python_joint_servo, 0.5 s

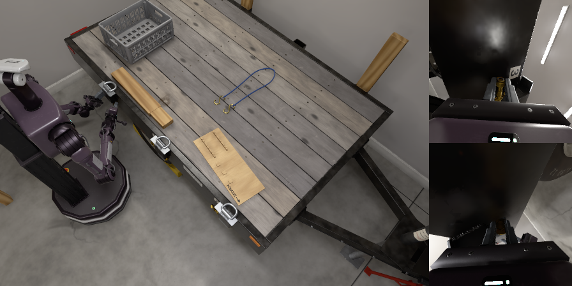R joints 5 17 -60 95 9 -11 122, 438 144 637, 65 71 -29, -41 0 -91, 18. L joints -11 12 12 56 -47 77 61, 437 303 632, 81 -17 56, -57 0 82, 18. Torso joints 552. Base. Camera 83 -1109 2246, 35 33 -88, 73 -68 4
right.servo_j([0.089, 0.305, -1.046, 1.656, 0.149, -0.197, 2.137])
right.gripper.move(0.018)
left.servo_j([-0.187, 0.212, 0.214, 0.984, -0.824, 1.340, 1.060])
left.gripper.move(0.018)
torso.move(0.552)
base.move(0.000, 0.000, 0.000)

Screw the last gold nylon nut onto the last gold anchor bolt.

right.servo_j([0.089, 0.305, -1.046, 1.654, 0.149, -0.191, 2.138])
right.gripper.move(0.000)
left.servo_j([-0.184, 0.209, 0.216, 0.979, -0.825, 1.346, 1.067])
left.gripper.move(0.029)
